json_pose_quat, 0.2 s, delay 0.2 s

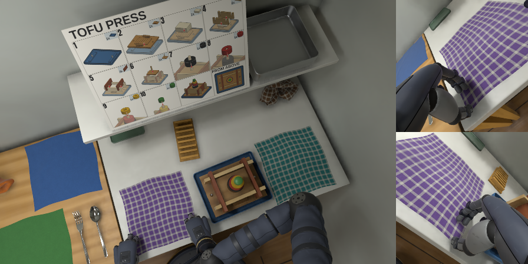R 342 -69 15, 0 0 -100, 100 4 0, 30, tips 15 24 125, 23 70 126, 6 70 126, -10 40 66, -22 39 59. L 358 149 15, 0 0 -100, -97 22 0, 30, tips 15 -24 124, 23 -69 125, 7 -69 125, -10 -40 66, -22 -39 59. Base. Camera 350 -80 1180, 27 -12 -96, -38 -92 1
{"right": {"position": [0.342, -0.069, 0.015], "rotation": [0.001, 0.694, 0.720, 0.000], "gripper": 0.030, "thumb": [0.015, 0.024, 0.125], "index": [0.023, 0.070, 0.126], "middle": [0.006, 0.070, 0.126], "ring": [-0.010, 0.040, 0.066], "little": [-0.022, 0.039, 0.059]}, "left": {"position": [0.358, 0.149, 0.015], "rotation": [0.000, -0.623, 0.782, -0.002], "gripper": 0.030, "thumb": [0.015, -0.024, 0.124], "index": [0.023, -0.069, 0.125], "middle": [0.007, -0.069, 0.125], "ring": [-0.010, -0.040, 0.066], "little": [-0.022, -0.039, 0.059]}, "base": [0.000, 0.000, 0.000]}

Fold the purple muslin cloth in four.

{"right": {"position": [0.342, -0.070, 0.013], "rotation": [0.000, 0.694, 0.720, -0.001], "gripper": 0.020, "thumb": [0.015, 0.033, 0.123], "index": [0.023, 0.066, 0.125], "middle": [0.006, 0.065, 0.124], "ring": [-0.010, 0.040, 0.064], "little": [-0.021, 0.039, 0.058]}, "left": {"position": [0.357, 0.149, 0.013], "rotation": [-0.001, -0.625, 0.781, 0.000], "gripper": 0.020, "thumb": [0.016, -0.034, 0.122], "index": [0.023, -0.065, 0.124], "middle": [0.006, -0.065, 0.124], "ring": [-0.010, -0.040, 0.064], "little": [-0.021, -0.039, 0.058]}}
